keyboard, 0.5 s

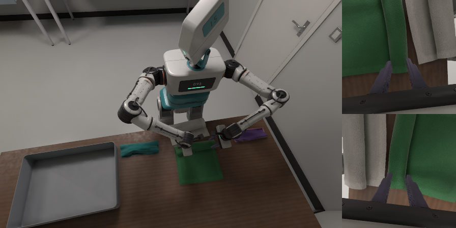R 148 1013 355, 9 98 16, 20 14 -97, 37. L 332 1012 396, -15 98 11, -20 -14 97, 39. Base. Camera 1888, 5 86 51, 100 -6 0

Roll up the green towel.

R> a5 f8 w26 k14 l2 z5 L> a6 f8 w28 k13 l4 z3
